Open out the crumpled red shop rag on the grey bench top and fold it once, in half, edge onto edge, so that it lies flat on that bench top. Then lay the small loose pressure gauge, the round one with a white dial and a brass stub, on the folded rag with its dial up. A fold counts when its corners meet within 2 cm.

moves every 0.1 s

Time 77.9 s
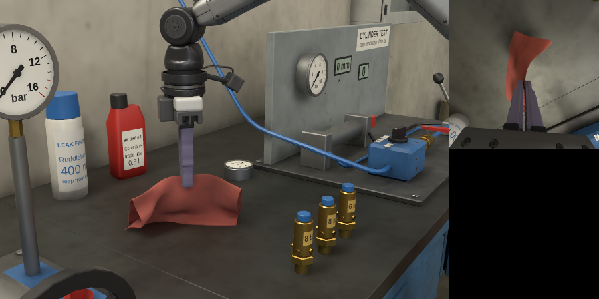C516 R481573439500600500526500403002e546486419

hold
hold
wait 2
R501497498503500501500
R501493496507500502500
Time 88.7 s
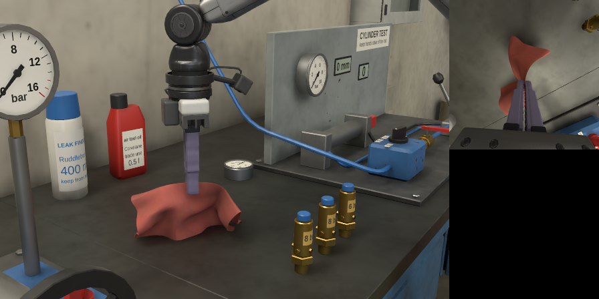C516 R484572429500600500526500403002e550483414

hold
R500500498
R502503492
R504506485
R505507480
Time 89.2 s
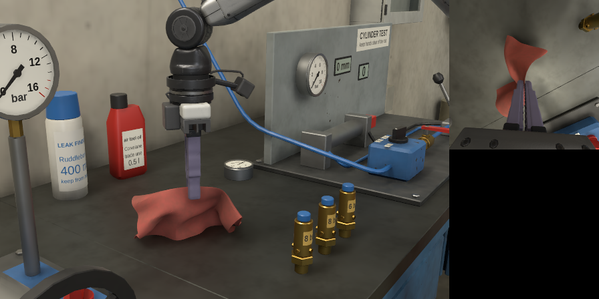C516 R484573425500600500526500403002e550482413

R506508477
R506510476
R506510477
R505509480e500496492
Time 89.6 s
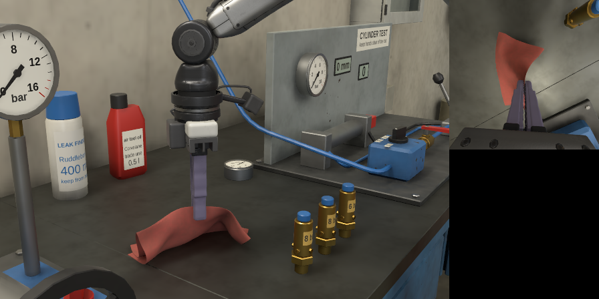C516 R487577416500600500526500403002e552481408

R504507484
R502505491
R501501497
hold
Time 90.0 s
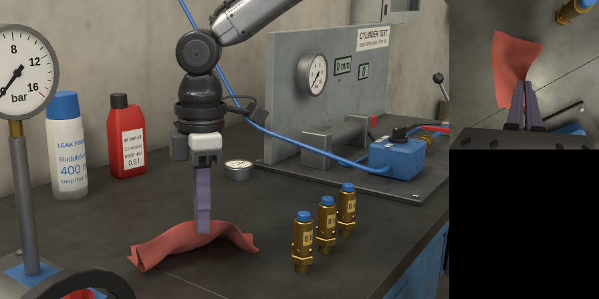C516 R488580410500600500526500403002e551481406

hold
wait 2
R501504495
R502508488
R503511484
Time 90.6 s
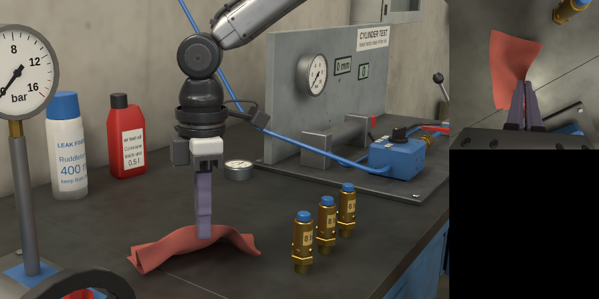C516 R489581408500600500526500403002e551481405

R503512483
R503514484
R503514485
R502513487
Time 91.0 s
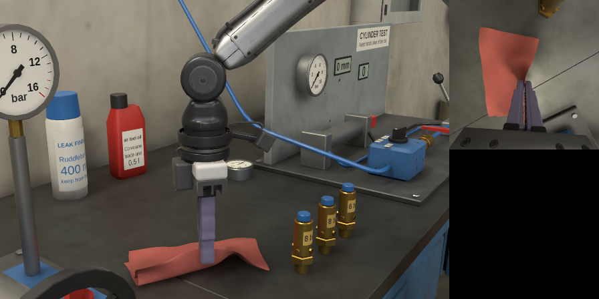C516 R490587401500600500526500403002e550482402

R501511490
R501506495
hold
hold
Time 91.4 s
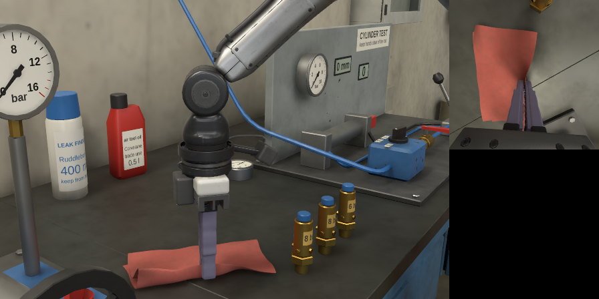C516 R491590398500600500526500403002e549483401

hold
hold
hold
R500500500500500500513
hold
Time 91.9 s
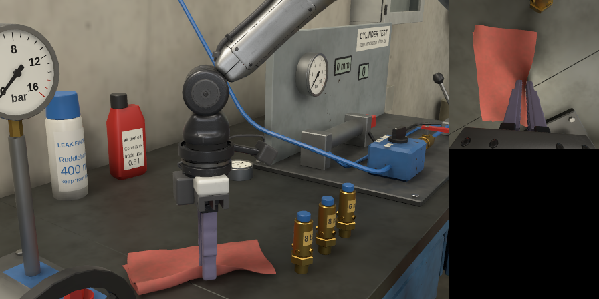C516 R491590398500600500526500403014e549483401

hold
hold
R500499499500500500504
R501495494
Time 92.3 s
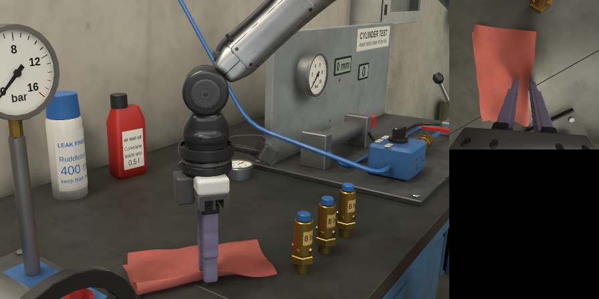C516 R491590398500600500526500403019e549483401

R502489490500500500503
R503485489
R503481491
R501474495
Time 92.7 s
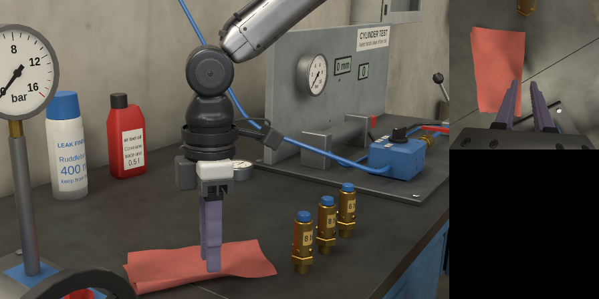C516 R492582393500600500526500403022e552480399

R500469499
R500472500
R500481500
R500491500
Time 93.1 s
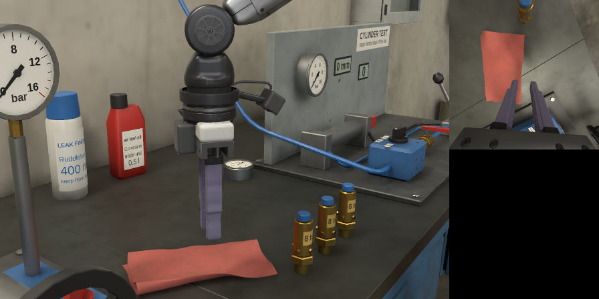C516 R492571393500600500526500403022e557477399

hold
R500500500
hold
R498501501500500500495
R491505503
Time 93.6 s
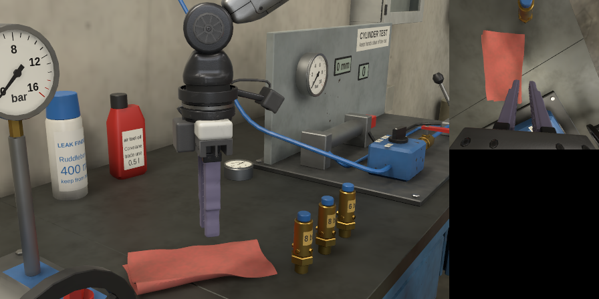C516 R491572394500600500526500403017e557477399

R482509507500499500491
R471514511500498500500
R464518513500497500493
R465520513500497500500
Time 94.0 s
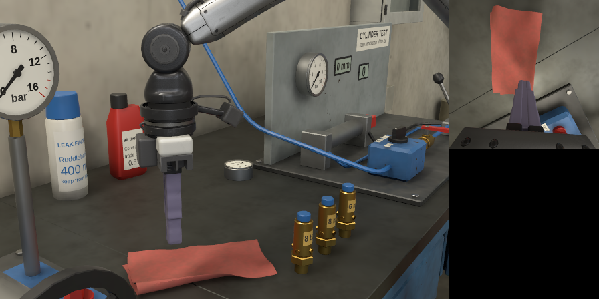C516 R478578398501600500529500404000e546484401

R470521511500498501500
R482523506
R493523502
R499518496
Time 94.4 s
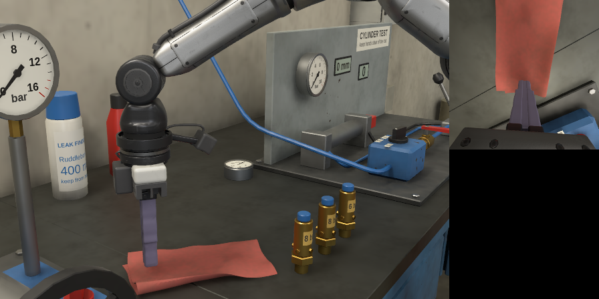C516 R471588400500600500530500405000e536492402

R503512490
R505506485
R505502483
R506501482
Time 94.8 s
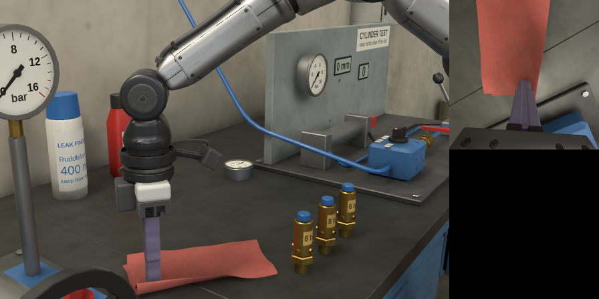C516 R473591394500600500530500405000e537492399

R506500482
R505497483
R504493486
R503481492
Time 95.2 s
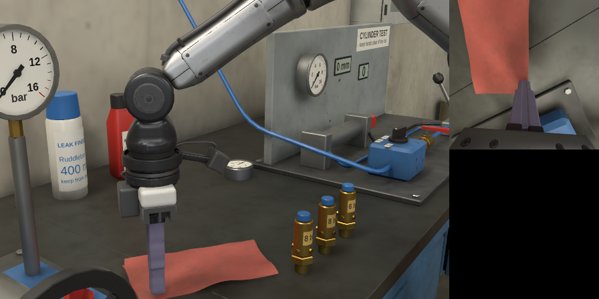C516 R475588387500600500530500405000e539491395

R501470498
R500471500
R500479500
R500489500
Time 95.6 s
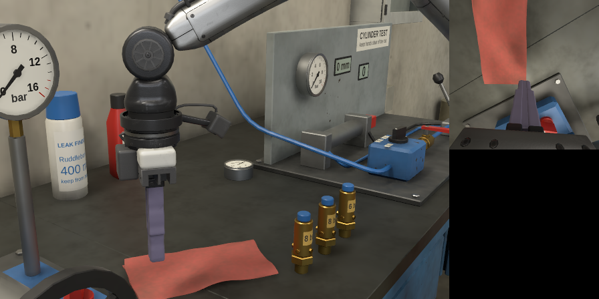C516 R475577387500600500530500405000e542487396

R500497500
hold
hold
R502500508500503500510
R504499518501507501500
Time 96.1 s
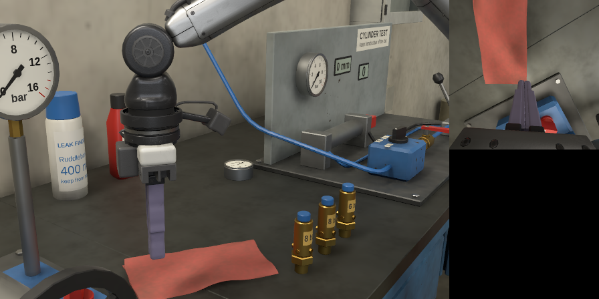C516 R476577388500600500529500404006e543486396

R507498528501512502500
R510498535501515502506
R510497540502517503500
R510497542502517503507
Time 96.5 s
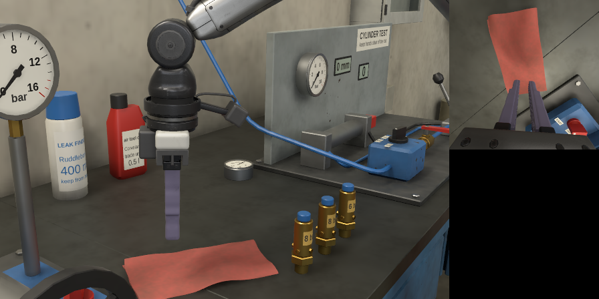C516 R479576403496600502507502400016e548483402

R511497542502517502500
R511497541502518502506
R510496541502518503500
R511497542502518503507
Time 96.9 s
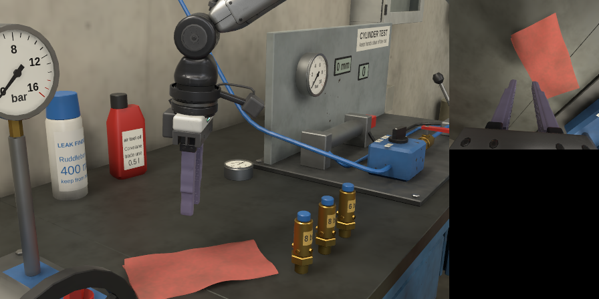C516 R484574422493600506480504402029e553480409

R511497542502518502500
R511497541502517502507
R511497541502517503500
R511497542502518503506
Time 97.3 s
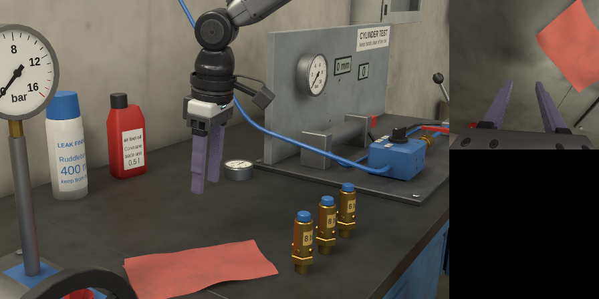C516 R489573440491599510454505411043e557478416

R511497542502518502500
R511496541502517502507
R511497541502517503500
R511497542502518503507
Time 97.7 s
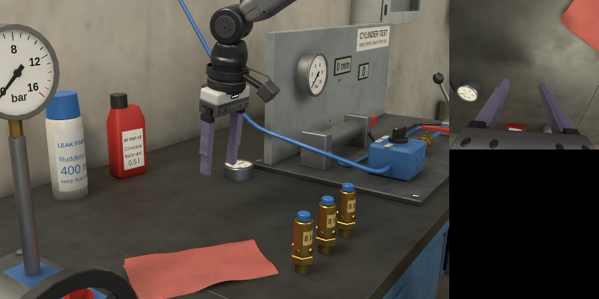C516 R494572459491598515431505427056e559479422

R511497542502518502500
R511497541502518502506
R511497541502517503500
R511497541502517503507
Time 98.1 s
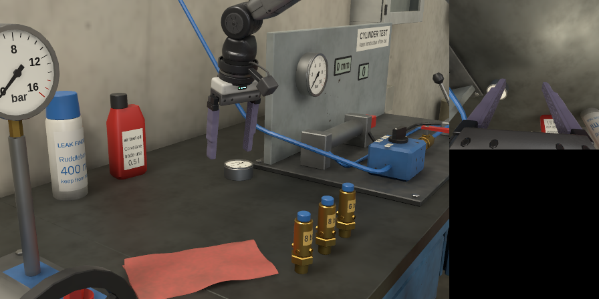C516 R498570478492598520414503449069e560480429

R511498541502518502500
R511500540502517502504
R509508535502514502500
R506515530502511502500
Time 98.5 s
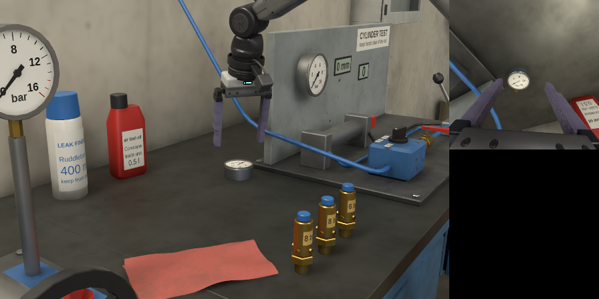C516 R503570493494597524405501470080e559484437

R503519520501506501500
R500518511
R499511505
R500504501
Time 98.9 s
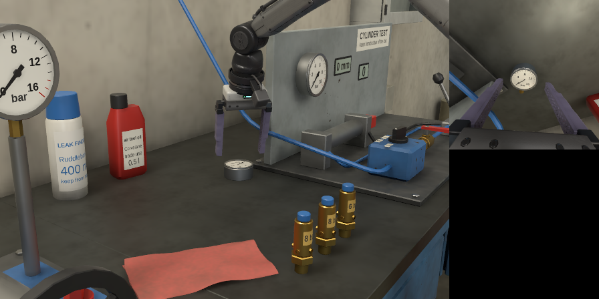C516 R503578501494597525403500478080e557488442

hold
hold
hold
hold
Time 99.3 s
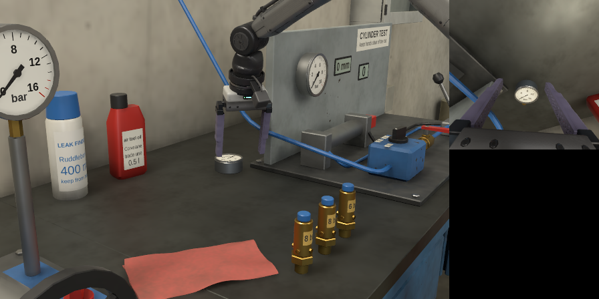C516 R504578501494597525403500478080e557487442

hold
R498500502501504500500
R497500505502508500500
R495500508502512500500
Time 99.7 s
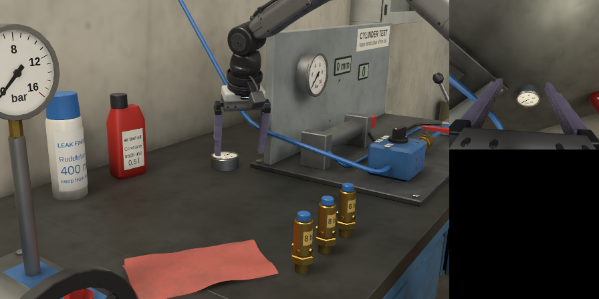C516 R503578502496596527401500484080e556488442

R493500510503516500500
R493500510503518499500
R493500510503518499500
R493500511503518500500
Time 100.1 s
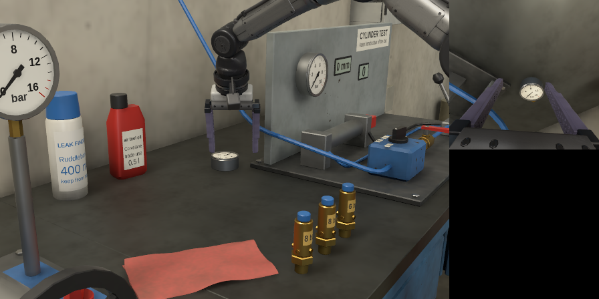C516 R500578507504595531400501510080e550493444

R493500510503518500500
R493500510504518500500
R493501510504518499500
R495504509502514499500
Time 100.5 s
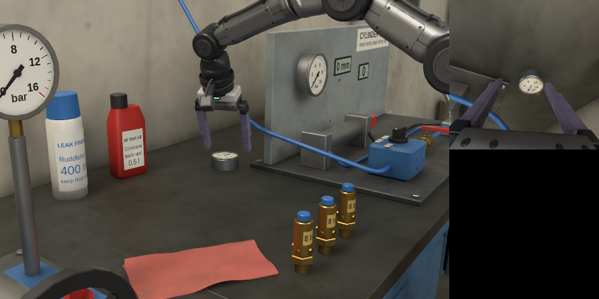C516 R497578511514593533407501537080e543501447

R498509509502510500500
R501516509
R503522509500501500500
R504522508
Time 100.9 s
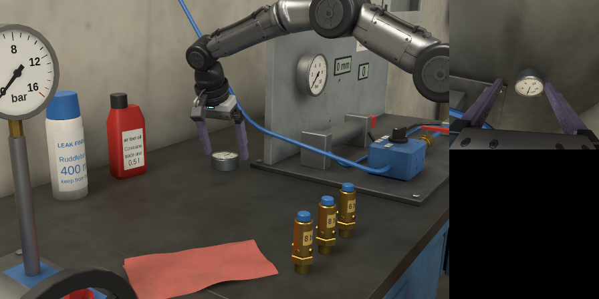C516 R497585515517593533411500546080e541507451

R504519507
R503513504
hold
hold
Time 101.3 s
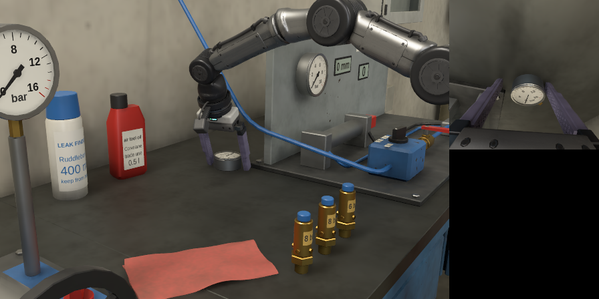C516 R498590517517593533411500546080e540509452

R500499500500500500496
hold
R499500500500500500496
R499500500500500500496
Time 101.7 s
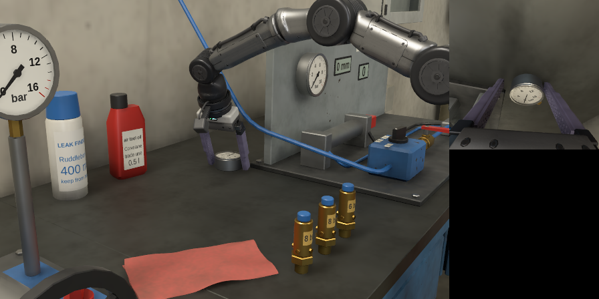C516 R498590517517593533411500546075e540509452

R500500500
R500500500500500500496
hold
hold
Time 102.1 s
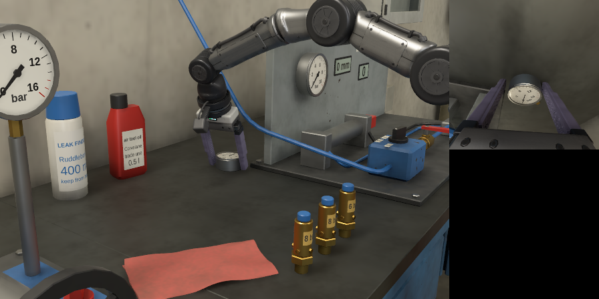C516 R498590517517593533411500546068e540509452

R500500500500500500496
hold
R500500500500500500496
hold
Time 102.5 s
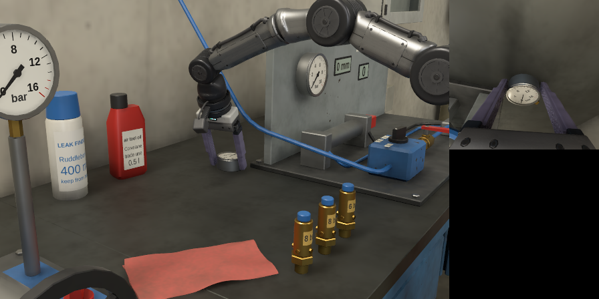C516 R498590517517593533411500546062e540509452

R500500500500500500496
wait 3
R499491497
R497481492
R494473484501499500500
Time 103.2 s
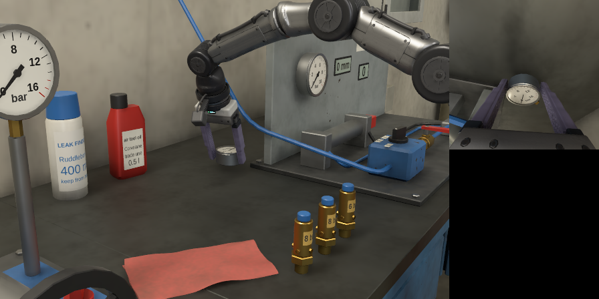C516 R497585515517593533411500545061e541507451

R493471475500497500500
R494479464500492500500
R495489454500488500500
R496495451500486500500
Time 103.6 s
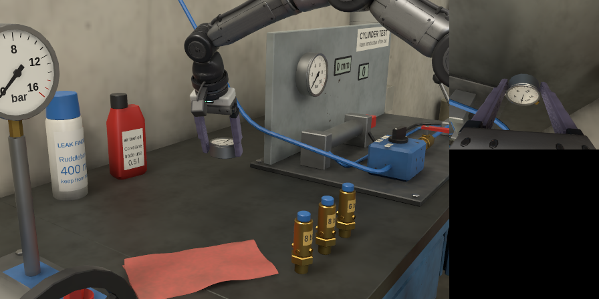C516 R494577497512593536405500532061e544496440

R496498450499486500500
R496499449499486500500
R497499449500486500500
R497499449500486500500
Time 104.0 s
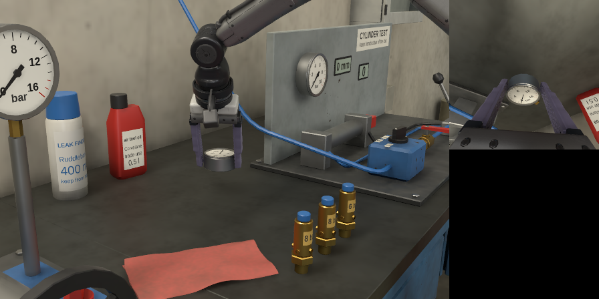C516 R493577475504593538401500511061e549487426

R496499449499487500500
R496499449499487500500
R496498450500486499500
R496498450500486500500
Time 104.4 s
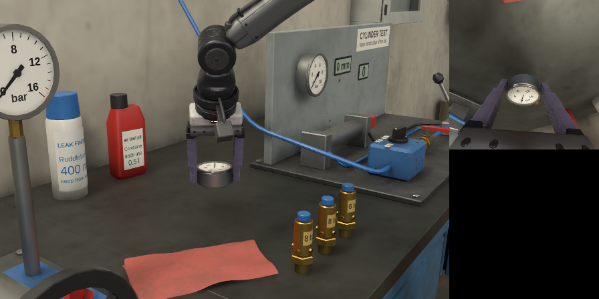C516 R491576452496593538401500489061e554481415

R496499449499486500500
R496499449499486500500
R496499449500486500500
R496499449500487500500
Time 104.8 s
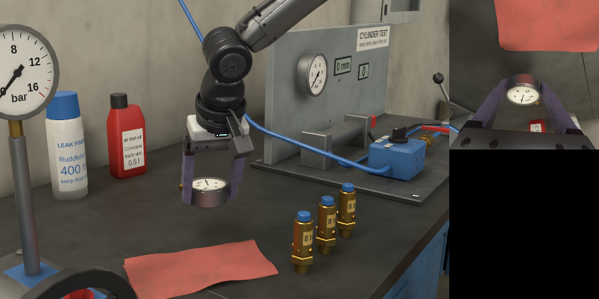C516 R490576429488593536405500468061e558479405

R496499449499487500500e503494481
R497502451499486500500
R497507457500487500500
R498515470500491500500
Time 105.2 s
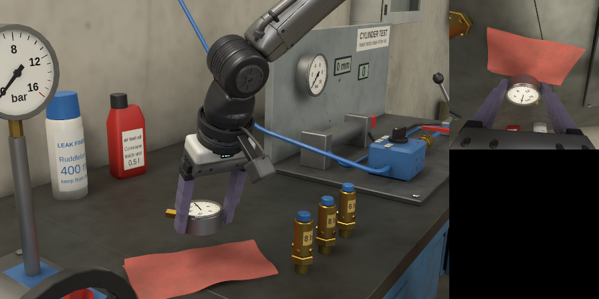C516 R488578409481593533413500450061e559477397

R499522483
R499521493
R499516498
R500514500
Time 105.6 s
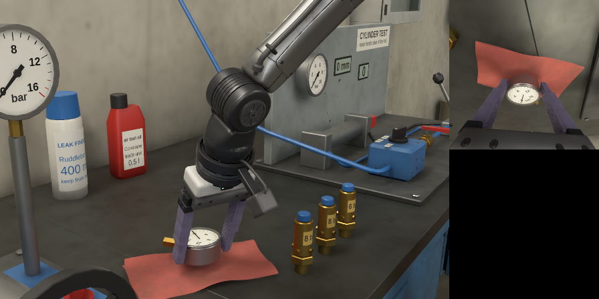C516 R488587406481593532414500449061e555481395

R500511500
R500506500
hold
hold
hold
